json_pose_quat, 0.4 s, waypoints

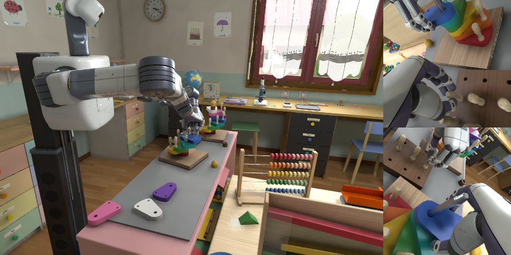R 477 92 930, 4 -3 -100, 47 88 -1, 58, tips 16 8 125, 23 80 126, 7 82 125, -10 43 56, -22 42 51. L 482 276 886, 0 0 -100, -26 97 0, 10, tips 15 -33 124, 24 -58 125, 6 -58 126, -10 -40 66, -21 -39 59. Base. Camera 513 -939 1322, -3 95 -32, 100 3 1
{"right": {"position": [0.477, 0.092, 0.930], "rotation": [0.021, 0.244, 0.969, -0.009], "gripper": 0.058, "thumb": [0.016, 0.008, 0.125], "index": [0.023, 0.080, 0.126], "middle": [0.007, 0.082, 0.125], "ring": [-0.010, 0.043, 0.056], "little": [-0.022, 0.042, 0.051]}, "left": {"position": [0.482, 0.276, 0.886], "rotation": [0.001, -0.131, 0.991, -0.001], "gripper": 0.010, "thumb": [0.015, -0.033, 0.124], "index": [0.024, -0.058, 0.125], "middle": [0.006, -0.058, 0.126], "ring": [-0.010, -0.040, 0.066], "little": [-0.021, -0.039, 0.059]}, "base": [0.000, 0.000, 0.000]}

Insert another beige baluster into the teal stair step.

{"right": {"position": [0.474, 0.079, 0.953], "rotation": [0.020, 0.262, 0.965, -0.008], "gripper": 0.067, "thumb": [0.015, 0.005, 0.125], "index": [0.023, 0.088, 0.125], "middle": [0.007, 0.088, 0.125], "ring": [-0.010, 0.039, 0.063], "little": [-0.021, 0.039, 0.057]}, "left": {"position": [0.482, 0.276, 0.897], "gripper": 0.004, "thumb": [0.015, -0.038, 0.123], "index": [0.024, -0.055, 0.125], "middle": [0.007, -0.054, 0.124]}}
